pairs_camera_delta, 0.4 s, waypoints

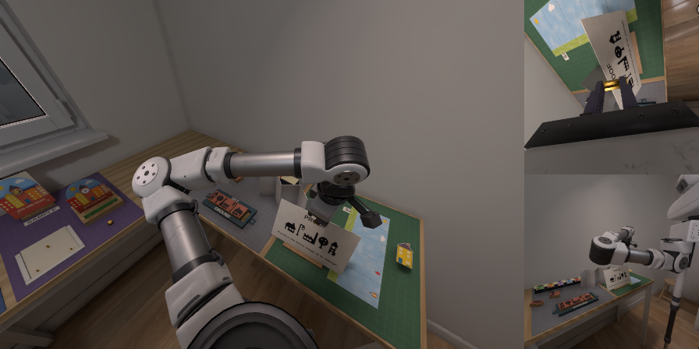R 167 108 466, 14 58 80, -64 67 -37, 27. Base. Camera 589, 0 -76 -65

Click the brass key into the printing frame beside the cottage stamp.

position x=-130 y=-37 z=+69 rotation rx=-4.0 ry=-7.5 rz=+1.6 grip=-27
